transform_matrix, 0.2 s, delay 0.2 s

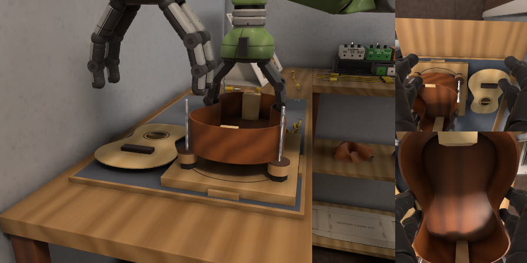R 428 98 109, 0 0 -100, -100 0 0, 111, tips 18 -65 147, 18 62 147, -18 64 146, -18 -66 147. L 509 329 207, 0 0 -100, 100 1 0, 117, tips 18 67 147, 18 -66 147, -18 -66 147, -18 66 147. Base. Camera 324 726 293, 28 -90 -34, -95 -30 0
right matrix: 0.002 -1.000 -0.005 0.428 -1.000 -0.002 0.005 0.098 -0.005 0.005 -1.000 0.109; gripper: 0.111; thumb: 0.018 -0.065 0.147; index: 0.018 0.062 0.147; middle: -0.018 0.064 0.146; ring: -0.018 -0.066 0.147
left matrix: -0.007 1.000 -0.004 0.509 1.000 0.007 0.003 0.329 0.003 -0.004 -1.000 0.207; gripper: 0.117; thumb: 0.018 0.067 0.147; index: 0.018 -0.066 0.147; middle: -0.018 -0.066 0.147; ring: -0.018 0.066 0.147
base: 0.000 0.000 0.000

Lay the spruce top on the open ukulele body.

right matrix: 0.006 -1.000 -0.004 0.429 -1.000 -0.006 0.010 0.087 -0.010 0.004 -1.000 0.144; gripper: 0.126; thumb: 0.018 -0.071 0.147; index: 0.018 0.071 0.147; middle: -0.018 0.071 0.146; ring: -0.018 -0.072 0.147
left matrix: -0.007 1.000 -0.001 0.554 1.000 0.007 0.000 0.241 0.000 -0.001 -1.000 0.188; gripper: 0.109; thumb: 0.018 0.061 0.147; index: 0.018 -0.059 0.147; middle: -0.018 -0.059 0.147; ring: -0.018 0.059 0.147
